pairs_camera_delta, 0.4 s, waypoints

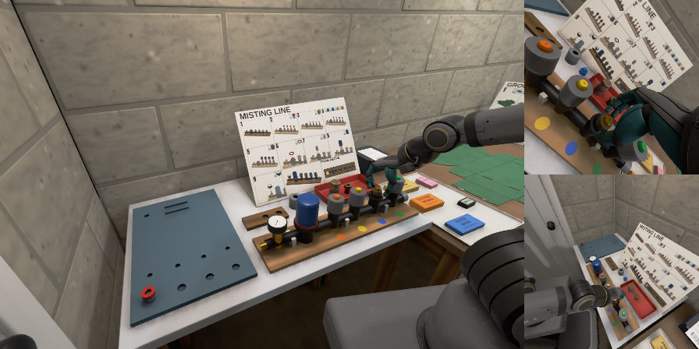R 315 38 647, 3 87 50, -42 -44 79, 35, tips 13 16 104, 20 63 105, 5 63 105. Camera 1283, -3 -87 -50

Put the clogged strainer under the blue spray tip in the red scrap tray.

position x=+0 y=+4 z=+3 rotation rx=+0.0 ry=+0.1 rz=+0.0 grip=-19 thumb thumb_x=+1 thumb_y=+14 thumb_z=-2 index index_x=-1 index_y=-9 index_z=-1 middle middle_x=+0 middle_y=-8 middle_z=-1
